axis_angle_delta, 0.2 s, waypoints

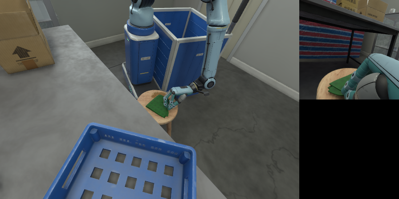R 256 584 433, 50 28 -82, 83 -43 37, 0, tips 13 56 146, 24 60 149, 5 73 148, -14 66 143, -33 69 129. Camera 603 967 1068, -30 -57 -76, -93 36 10

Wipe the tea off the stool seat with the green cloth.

position: -0.6 -0.7 -0.1; rotation: 0.16 0.33 0.93 0.2; thumb: 0.8 2.8 -1.4; index: -0.1 -2.1 -1.0; middle: 0.0 -0.6 -0.3; ring: 0.0 -0.1 -0.1; little: 0.0 0.0 0.0
